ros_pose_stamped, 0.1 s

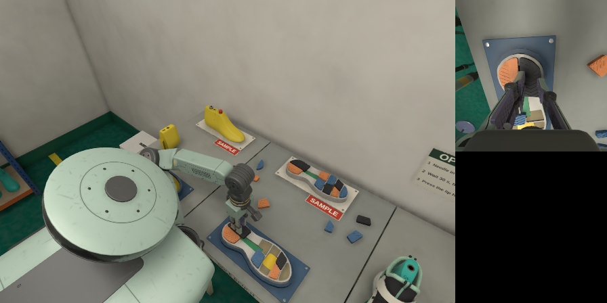R 453 -43 65, 0 0 -100, 100 -5 0, 22. Base. Camera 56 -383 916, 52 50 -69, 67 -74 -3
pose: {position: {x: 0.4533, y: -0.0427, z: 0.0646}, orientation: {x: -0.726, y: -0.688, z: 0.000, w: 0.000}}
gripper: {position: 0.0221}
base: {forward: 0.0000, left: 0.0000, turn_left: 0.000}

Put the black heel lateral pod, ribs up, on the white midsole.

pose: {position: {x: 0.4533, y: -0.0427, z: 0.0616}, orientation: {x: -0.725, y: -0.688, z: 0.000, w: 0.000}}
base: {forward: 0.0000, left: -0.0001, turn_left: 0.000}
